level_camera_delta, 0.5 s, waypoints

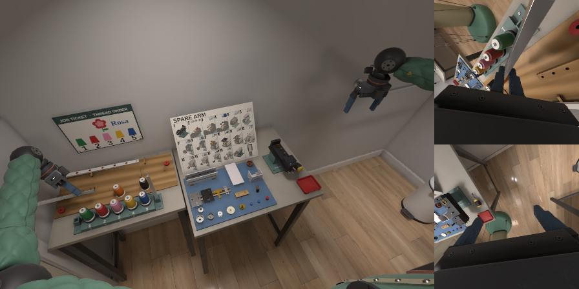R 613 533 716, 0 100 0, 99 0 13, 110. L -571 740 433, 52 84 -17, -63 51 59, 11. Base. Camera 1722, 0 73 69, 100 0 0

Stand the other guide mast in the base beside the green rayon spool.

R500500499500500500500 L490452461442468526489 B500500500
